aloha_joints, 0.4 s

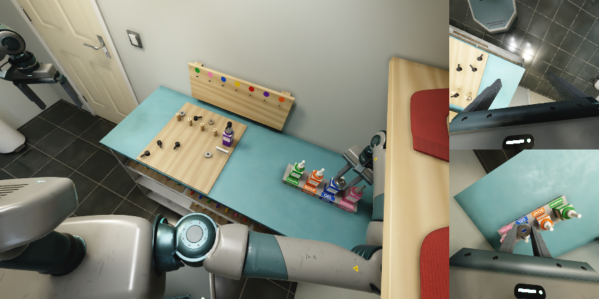R joints 88 109 -76 87 -89 103 -132, 260 -803 184, 0 1 -100, 94 35 1, 35. L joints 117 41 -102 86 -70 98 -136, 640 288 307, 0 0 -100, 0 100 0, 128. Torso joints 705. Base. Camera -26 -279 894, 56 -9 -82, -11 -99 4
[2.048, 0.723, -1.782, 1.508, -1.224, 1.703, -2.371, 1.00, 1.536, 1.899, -1.320, 1.525, -1.556, 1.790, -2.303, 0.28, 0.705, 0.000, 0.000, 0.000]

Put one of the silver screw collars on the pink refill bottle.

[2.047, 0.725, -1.783, 1.509, -1.225, 1.702, -2.371, 1.00, 1.518, 1.777, -1.272, 1.081, -1.686, 1.794, -2.811, 0.23, 0.706, 0.000, 0.000, 0.000]
